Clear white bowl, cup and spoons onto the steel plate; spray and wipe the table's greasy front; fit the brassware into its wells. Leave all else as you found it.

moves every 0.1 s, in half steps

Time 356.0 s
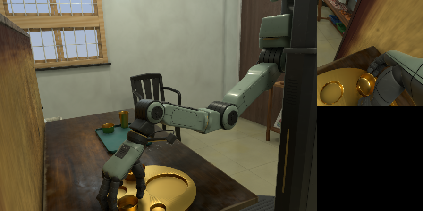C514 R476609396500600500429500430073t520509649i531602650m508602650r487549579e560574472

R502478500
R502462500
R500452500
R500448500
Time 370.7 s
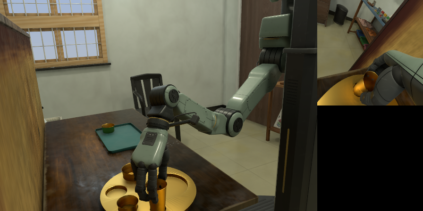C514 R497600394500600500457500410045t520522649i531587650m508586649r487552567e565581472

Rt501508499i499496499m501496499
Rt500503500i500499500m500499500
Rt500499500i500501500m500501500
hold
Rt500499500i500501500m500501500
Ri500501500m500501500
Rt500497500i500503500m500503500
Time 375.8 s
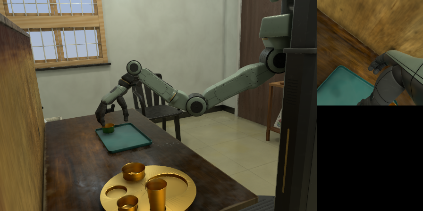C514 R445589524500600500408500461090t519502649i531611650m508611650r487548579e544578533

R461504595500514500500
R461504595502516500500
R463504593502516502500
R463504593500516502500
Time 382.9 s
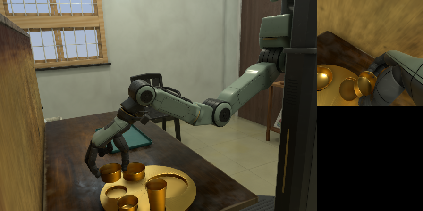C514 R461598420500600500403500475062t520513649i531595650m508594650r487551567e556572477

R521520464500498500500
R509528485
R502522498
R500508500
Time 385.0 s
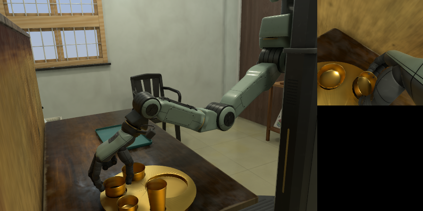C514 R464607417500600500403500474062t519513649i531595650m508594650r487551567e559576476

R504502498
R504502496
R502504496
R498506498
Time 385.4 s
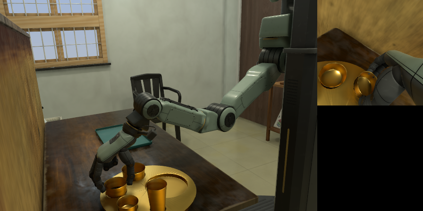C514 R465608416500600500403500474062t519513649i531595650m508594650r487551567e559577476

R498508498
R498508500
hold
hold
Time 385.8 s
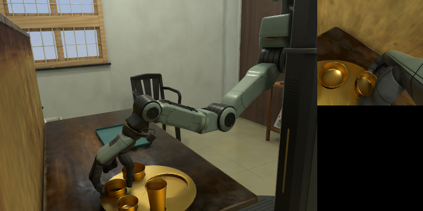C514 R464609416500600500403500474062t519513649i531595650m508594650r487551567e559577476

Rt500508500i499497500m500495499
Rt500503500i500499500m500498500
Rt500499500i500501500m500501500
hold
Rt500499500i500501500m500501500
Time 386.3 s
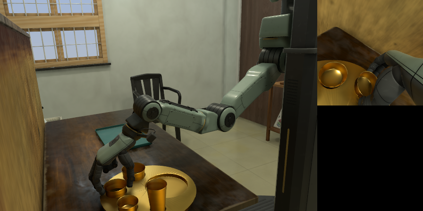C514 R464609416500600500403500474065t519512649i531596650m508596650r487551567e559577476

Rt500499500i500501500m500501500
Rt500497500i500503500m500503500
Rt500494500i500507500m500508500r500499503
Rt500492500i500510500m500511500r500499506
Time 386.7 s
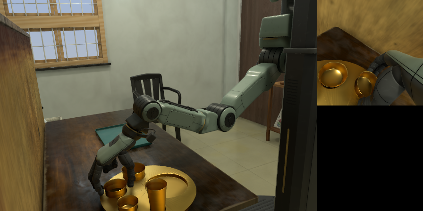C514 R464609416500600500403500474075t519507649i531601650m509601650r487551569e559577476

Rt500495500i500508500r500499506
Rt500498500r500499507
Rr500499506
Rt500501500r500498505
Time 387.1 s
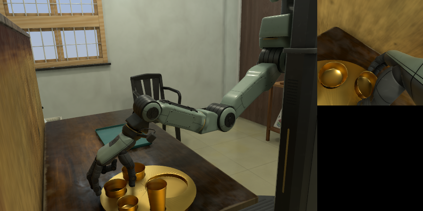C514 R464609416500600500403500474084t519504649i531607650m509607650r487549577e559577476

R500490500r500499503
R500478500
R500462500
R502452500
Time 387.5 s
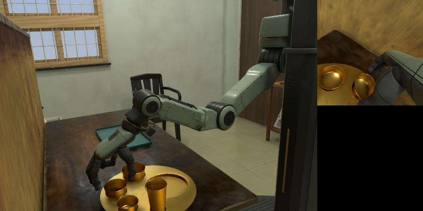C514 R464603416500600500403500474084t519505649i531607650m509607650r487548579e559575475

R502448500
R500450500
R500460500
R500474500
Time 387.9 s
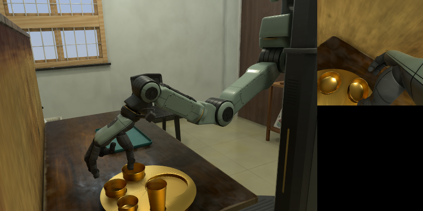C514 R464594416500600500403500474084t519505649i531607650m509607650r487548579e557571474

hold
R500496500
hold
hold
R501500516500502502500t500504500i500496500m500497500
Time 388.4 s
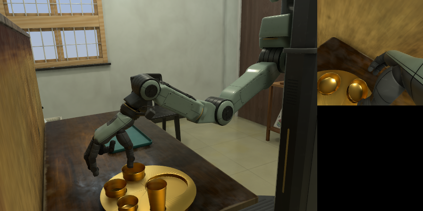C514 R464592417500600500403500474083t519505649i531607650m509607650r487548579e557570474

R501502534500504502500t500507500i500492500m500493500
R499504556500504502500t500510500i500489500m500490500
R499506576498506502500t500511500i500489500m500489500
R500506592498506502500t500511500i500489500m500489500
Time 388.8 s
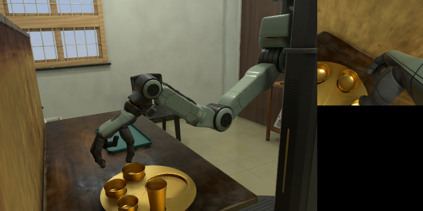C514 R464594431498600499402498479060t519516649i531594650m508596650r487548579e557578480

R499506602498508502500t500510500i500489500m500489500
R499506604498508502500t500509500i500489500m500489500
R498508606500508502500t500509500i500489500m500489500
R498508606500508502500t500509500i500495500m500494500
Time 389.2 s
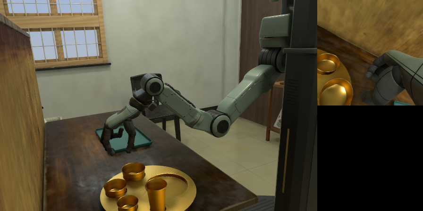C514 R463595454495600497401495485035t519527649i531581650m508582650r487548579e559589492

R498508606498508502500t500508500i500495500m500494500
R498506606498508502500t501506498i499496499m500495498r500500499
R498506606500508502500t500499500i500499500m500498500r500500501
R499506604500508502500t500501500i500500501
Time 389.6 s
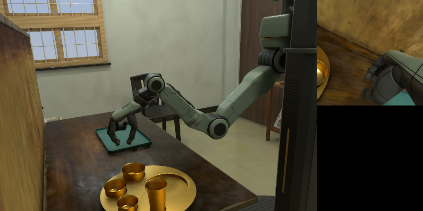C514 R463596478492600496401492491026t520533648i531577650m508578649r487548580e560596505

R498506606498508502500t500506499i500498499m499497499r500500499
R498506606498508502500t501518496i499491498m499491497r500500496
R498508606498508502500t500500501i500501500m500501500r499500500
R499508604498508504500i500503501r500500502
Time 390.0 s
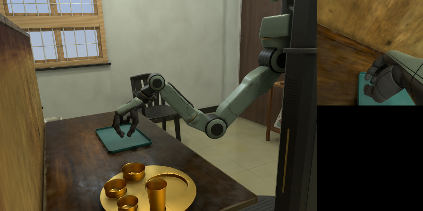C514 R463598501490599494401490497014t520541647i530575649m508574649r486548578e562601517

R501506604500508504500m500505502
R501506604500508502500
R499506604498508502500t500499500
R498508606498508504500
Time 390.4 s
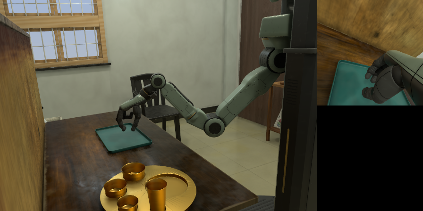C514 R462599525487599493401487503023t520535649i530577650m508577650r487548580e564604529

R499508604498508504500
R500506594500508502500
R501504580500508502500
R501502558
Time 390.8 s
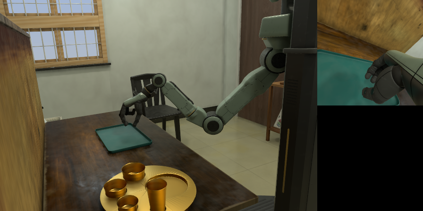C514 R462601544485599493401486509023t520535649i530577650m508577650r487548580e566604539

R501502538500502502500
R498500520500502502500
hold
hold
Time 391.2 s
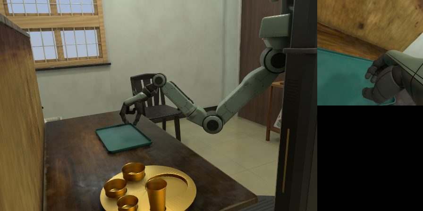C514 R462601548484598493402485509023t520535649i530577650m508577650r487548580e566604541

hold
hold
R500516496
R501532492
R501544490
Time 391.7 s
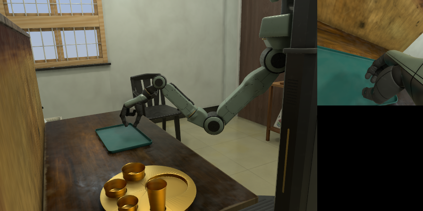C514 R462604547484598493402485510023t520535649i530577650m508577650r487548580e568606540

R503548492
R514536499
R527518508
R533504515
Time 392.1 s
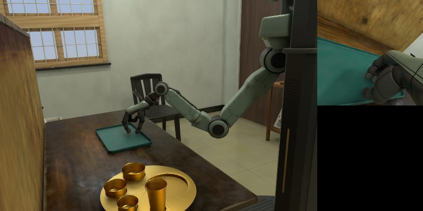C514 R465612547484598493402485510023t520535649i530577650m508577650r487548580e573610539

R537502517
R537502517
R537502517
R537502517t499498500
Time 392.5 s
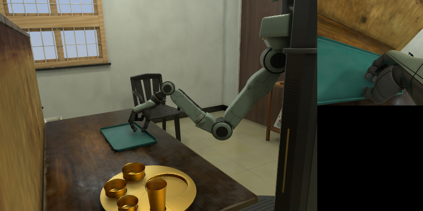C514 R473612551483598493402484510022t520536649i530577650m508577650r487548580e578614541

R537502517
R537502517t499497500
R535502515
R533502515
